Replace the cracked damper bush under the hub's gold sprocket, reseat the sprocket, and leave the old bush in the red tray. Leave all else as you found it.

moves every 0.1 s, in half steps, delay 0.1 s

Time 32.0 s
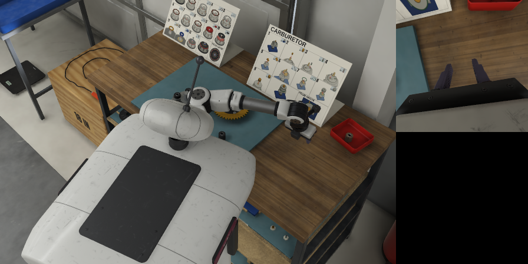C549 R586843534523593528576500435046e488794541

R386502523499480502500e395508492
R387502521499480502500
R387502521499480502500
R386504523499480502500
R387502521499480502500
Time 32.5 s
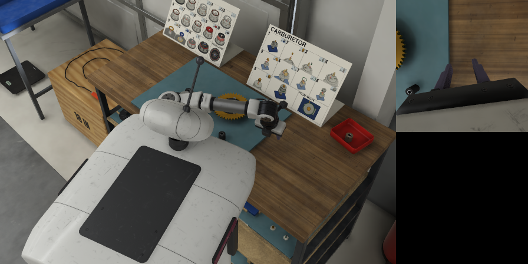C549 R557843540518593531586500449046e461795538

R388502519500480500500e398512456
R389500522500482500500
R389500522499482502500
R390500521499482502500
R396502520500482500500
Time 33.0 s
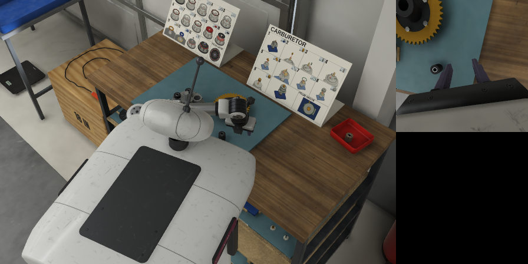C549 R527843546513593533594500465046e433798525

R405502517500482500500
R429500513499486502500e453512453
R453500509499492502500
R478500506
hold
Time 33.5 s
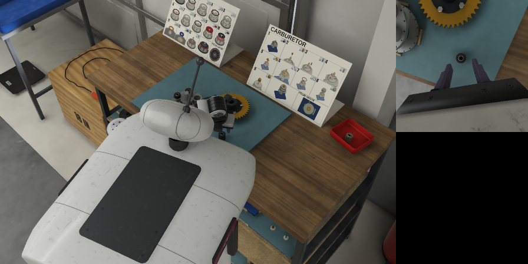C549 R508844549509594534597499476046e416801511

R500500500
hold
R500504503
R503514510
R505526516
R505542519
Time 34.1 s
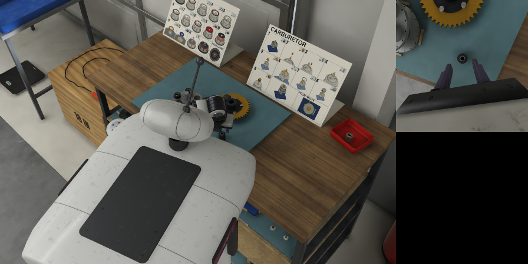C549 R508845550509594534597500476046e416801511

R505552516
R503544510
R502530504
R500516500
hold
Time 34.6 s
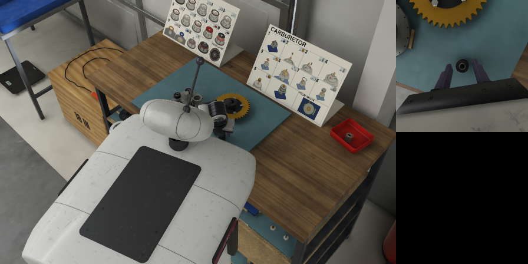C549 R509855553509594534597500476046e417806512

R500500500
R500498500500500500460
R500500500500500500460
R500500500500500500460
hold
R500500500500500500465
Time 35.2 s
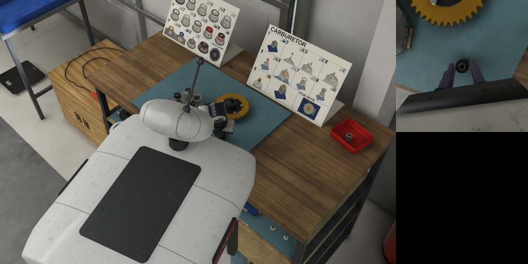C549 R509856553509594534597500476030e417806512

hold
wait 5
R498476506
R494448511
R492418517500498500500e502464501
R486402525500496500500
